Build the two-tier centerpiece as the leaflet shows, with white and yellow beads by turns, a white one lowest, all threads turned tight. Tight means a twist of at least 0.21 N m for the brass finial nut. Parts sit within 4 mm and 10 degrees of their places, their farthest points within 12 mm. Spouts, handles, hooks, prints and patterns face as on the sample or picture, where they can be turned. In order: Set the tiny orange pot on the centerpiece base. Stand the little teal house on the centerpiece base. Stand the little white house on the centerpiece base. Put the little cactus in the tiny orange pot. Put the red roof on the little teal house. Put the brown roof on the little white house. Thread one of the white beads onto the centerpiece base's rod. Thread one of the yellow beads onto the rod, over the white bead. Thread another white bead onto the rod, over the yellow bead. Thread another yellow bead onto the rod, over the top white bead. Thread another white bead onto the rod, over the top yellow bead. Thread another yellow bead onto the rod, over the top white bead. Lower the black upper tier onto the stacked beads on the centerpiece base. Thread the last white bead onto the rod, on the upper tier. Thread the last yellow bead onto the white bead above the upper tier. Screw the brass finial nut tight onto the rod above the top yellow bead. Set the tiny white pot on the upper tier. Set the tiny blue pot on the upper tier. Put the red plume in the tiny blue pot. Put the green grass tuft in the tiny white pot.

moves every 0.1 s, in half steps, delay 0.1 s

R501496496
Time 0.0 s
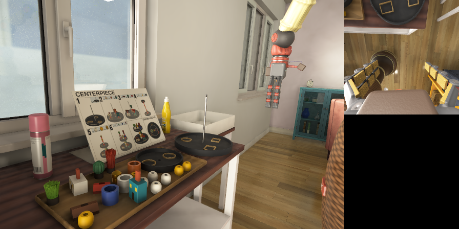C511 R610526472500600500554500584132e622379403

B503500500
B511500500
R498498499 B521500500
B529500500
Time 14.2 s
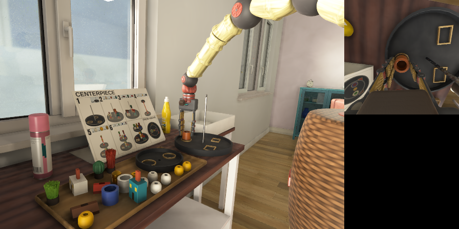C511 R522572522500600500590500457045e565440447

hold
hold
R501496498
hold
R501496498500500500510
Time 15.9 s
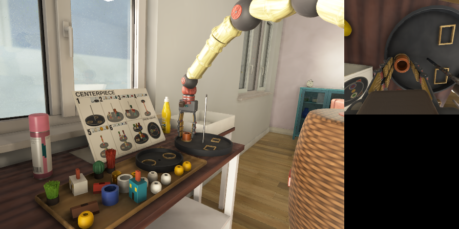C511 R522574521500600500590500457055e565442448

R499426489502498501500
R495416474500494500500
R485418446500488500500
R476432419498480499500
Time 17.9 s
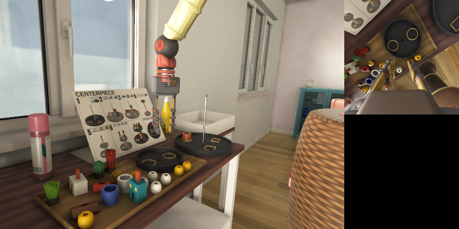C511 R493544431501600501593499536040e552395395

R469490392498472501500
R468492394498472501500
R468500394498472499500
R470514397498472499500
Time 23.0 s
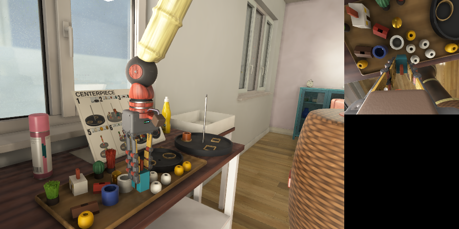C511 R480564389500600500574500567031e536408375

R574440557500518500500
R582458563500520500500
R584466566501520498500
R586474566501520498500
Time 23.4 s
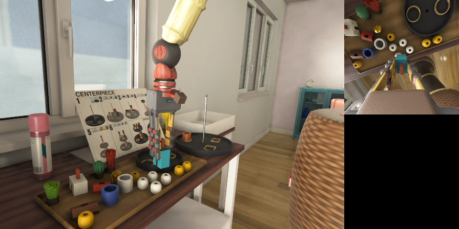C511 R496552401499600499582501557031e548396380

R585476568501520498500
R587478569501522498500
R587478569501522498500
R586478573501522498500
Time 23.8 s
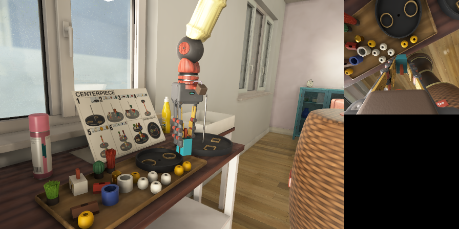C511 R514548415499600499590501544031e560389387

R581478576502522499500
R576478580502522499500
R573478584501522498500
R568476587501522498500
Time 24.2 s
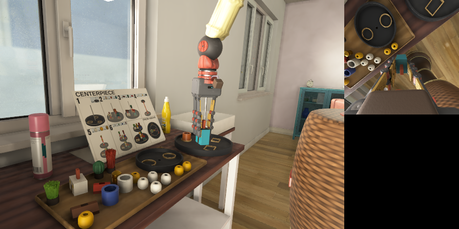C511 R530544431499600500596501529031e571385394

R563476589501522498500
R558476594502522499500
R553478597502522499500
R548478600501522498500
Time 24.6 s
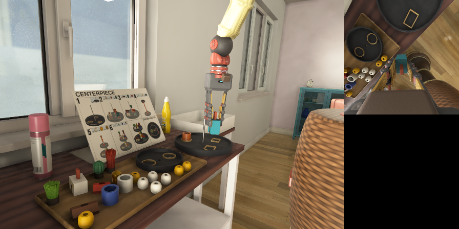C511 R543539450499600499599501513031e580384402

R542478600501522498500
R537478603502522499500
R532476606502522499500
R528476605502522499500
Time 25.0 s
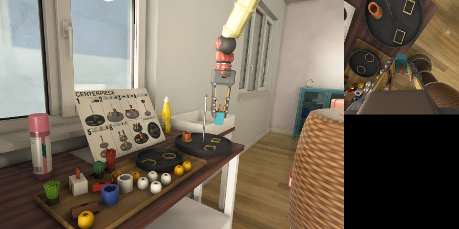C511 R551535469499600499600501499031e586385411

R523478606502522499500
R520482605502522499500
R519488607502522499500
R520502605500520500500
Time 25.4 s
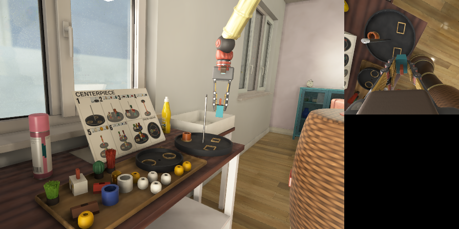C511 R557531494500600499598500481031e588390421

R521516601502520501500
R519540592502518499500
R516560579502516499500
R513580559502512501500
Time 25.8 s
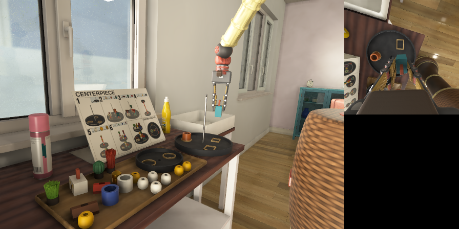C511 R561537515500600499594499467031e589402435

R507592543504510501500
R506600524
R503598511
R501578502502502501500
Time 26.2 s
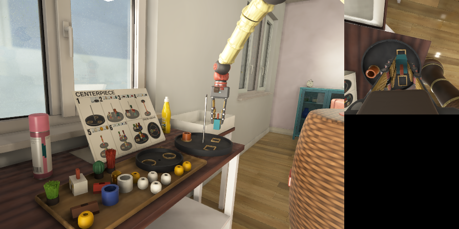C511 R563555524500600499592499462031e588419447

R501554498
R499524496
R500506494
hold
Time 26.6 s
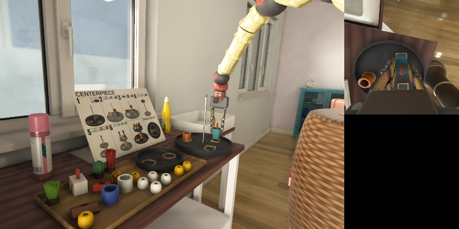C511 R563568525500600499592500461031e587428450

hold
hold
hold
R499496496
hold
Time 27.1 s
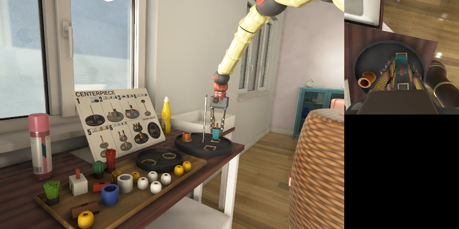C511 R563568525500600499592500461031e587428450

R499496496
hold
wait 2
R501498496
R501502496
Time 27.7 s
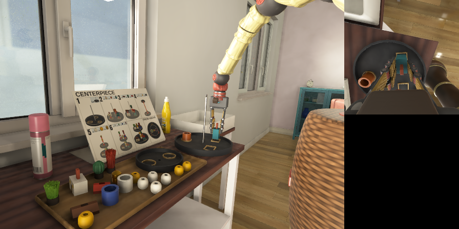C511 R563568525500600499592500461031e587428450

R501506496
R503508497
R503508497
R501508496502498501500
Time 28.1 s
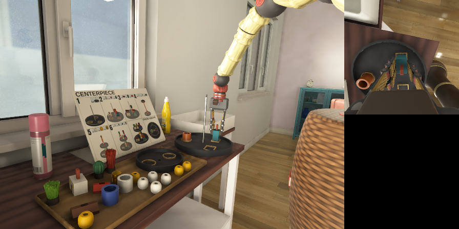C511 R563570524500600499592500461031e587429451

R501506498
hold
R501496496
R501496498
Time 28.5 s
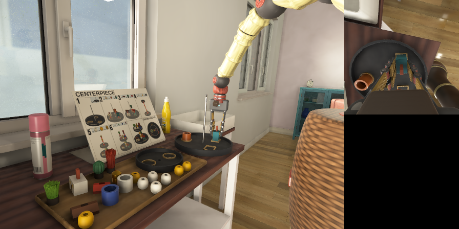C511 R563572524500600500592500462031e587430451

hold
hold
hold
hold
R501496498500500500509
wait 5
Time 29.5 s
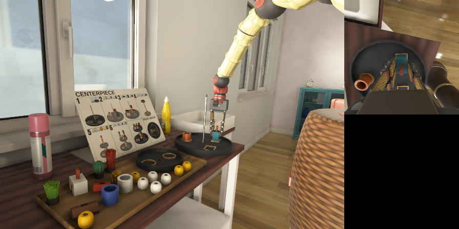C511 R563572524500600500592500462033e587430451

hold
hold
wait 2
R501476496
R501452496
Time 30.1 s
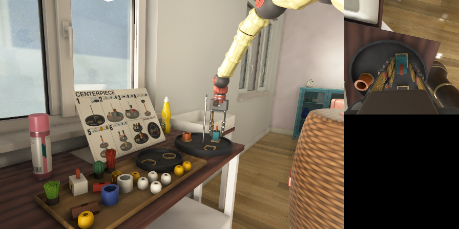C511 R563572524500600500592500462040e587430451

R501428498
R501416496500500500507
R499400498
R498390493
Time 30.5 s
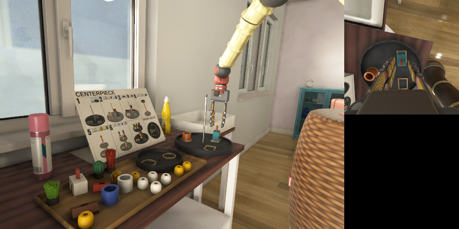C511 R563559524500600501592500462040e588421447

R496386491
R495386488498498499500
R493386488
R490386483498498499500
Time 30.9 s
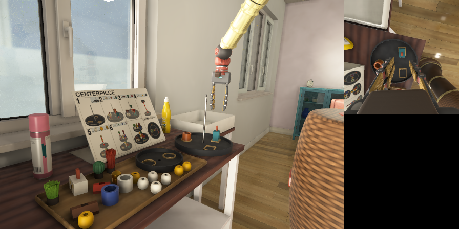C511 R562533523500600501593501462047e590407440

R486388476498496499500
R481388470498494499500
R475394462498492499500
R469402452498490499500
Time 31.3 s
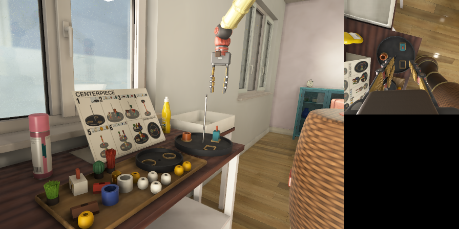C511 R559513519500600500594500465047e591394430

R460416440500488500500
R449432426500486500500
R442458414498484499500
R439482409498482499500
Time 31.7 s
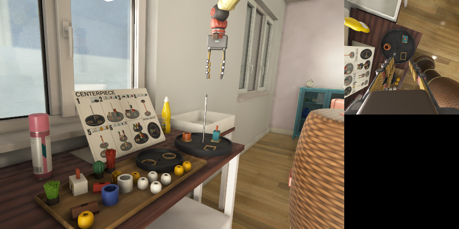C511 R549494505500600501597500474047e590383418

R437508409498482499500
R439522411498482499500
R439532411498482501500
R439530411499484502500
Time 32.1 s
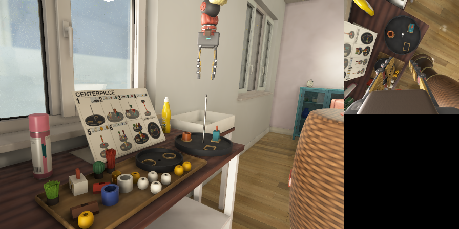C511 R537496489501600500599499486047e586379408

R439532411499484502500
R436532415500482500500
R435534416498482499500
R433534418498482501500
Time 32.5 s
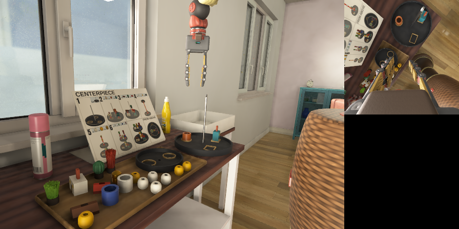C511 R522504469501600501600499500047e580379401

R432532420499482502500
R430532421499482502500
R430532421499484502500
R427534425499484502500
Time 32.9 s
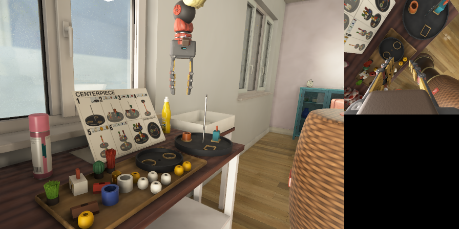C511 R506512452501600500599499513047e572381397

R427532426499482502500
R424532430499482502500
R424532430498482501500
R423534432498482501500
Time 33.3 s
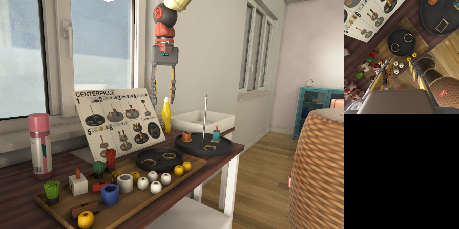C511 R490520437501600501597499526047e562385392

R422532436499482502500
R420532437499482502500
R420532437499482502500
R419532439499484502500
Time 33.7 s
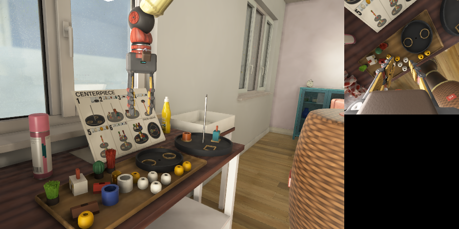C511 R472528423501600500592499538047e549393388

R419532441499484504500
R419532441499482504500
R419534439499482502500
R420538441499484502500
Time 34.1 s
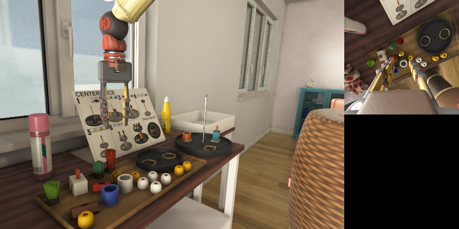C511 R454535410501600500587499550047e537403384

R424548444499484502500
R429556448499484502500
R442570455499486502500
R455578467499490504500
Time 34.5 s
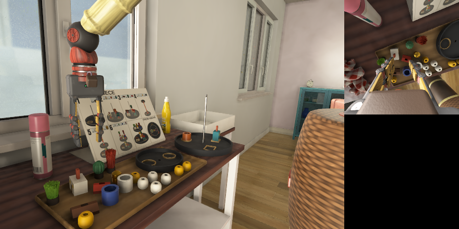C511 R439545399502600501581498558047e525417378

R477570484
R495550497
R503522503
R506504502
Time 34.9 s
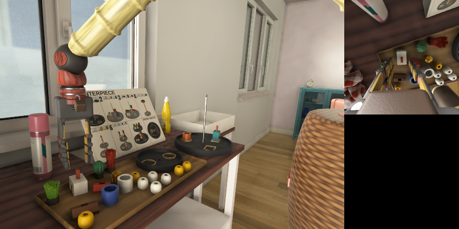C511 R432561395501600500578499562047e518430377

hold
hold
hold
hold
